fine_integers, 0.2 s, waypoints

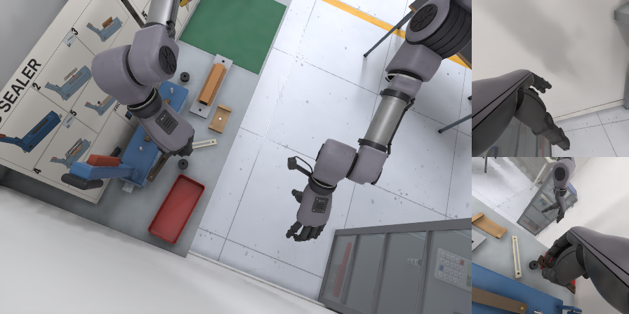R 458 -356 110, 13 -5 -99, 39 92 0, 12, tips 15 33 124, 22 59 125, 5 59 125, -12 41 57, -27 39 53. L 567 -19 -4, 0 0 -100, -100 0 0, 96, tips 15 12 123, 26 -105 124, 5 -106 125, -16 -106 122, -40 -102 103. Base. Camera 674 -308 774, -29 14 -95, -10 98 18
45848,-35594,11001,5911,29497,-359,1161,1514,3260,12366,2155,5940,12479,500,5902,12526,-1160,4122,5681,-2736,3850,5280,56748,-1883,-355,-22206,22211,-4,9600,1502,1196,12309,2592,-10541,12444,500,-10618,12530,-1612,-10633,12168,-3972,-10202,10319,0,0,0

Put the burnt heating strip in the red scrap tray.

51453,-33146,9250,6999,29237,-486,0,1601,4160,12107,2162,5481,12337,500,5375,12261,-1152,4164,5644,-2722,3894,5190,56783,-1894,-334,-22210,22220,-4,9600,1501,1195,12310,2592,-10540,12445,500,-10616,12531,-1612,-10633,12168,-3972,-10201,10319,14,-10,4
